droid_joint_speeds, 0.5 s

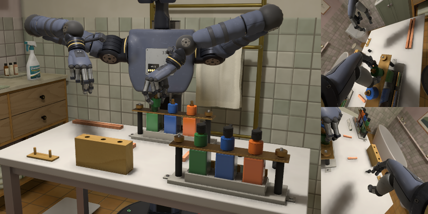R joints 135 64 -124 124 92 -53 29, 470 -210 1043, 1 0 -100, 86 51 0, 39, tips 15 20 124, 24 73 125, 6 74 126, -10 41 66, -22 39 60. L joints 123 38 -117 128 86 -37 33, 410 27 996, 2 -1 -100, -48 88 -2, 26, tips 16 -26 124, 23 -68 125, 6 -66 125, -10 -43 56, -22 -42 51. Torso joints 644. Base. Camera 1655 211 1277, -96 -13 -24, -13 99 0

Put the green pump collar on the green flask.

[0.00, 0.00, 0.00, 0.00, 0.01, 0.00, 0.00, 0.59, 0.000, 0.000, 0.000, 0.000, 0.000, 0.000, 0.000, 0.000, 0.000, 0.000, 0.000, 0.000, 0.000, 0.000, 0.000, -0.75, 0.03, 0.77, -0.52, 1.04, -0.70, -2.21, 0.88, -0.002, -0.001, -0.001, 0.000, 0.000, 0.000, 0.000, 0.000, 0.000, 0.000, 0.000, 0.000, 0.000, 0.000, 0.000, -0.002, 0.000, 0.000, 0.000]
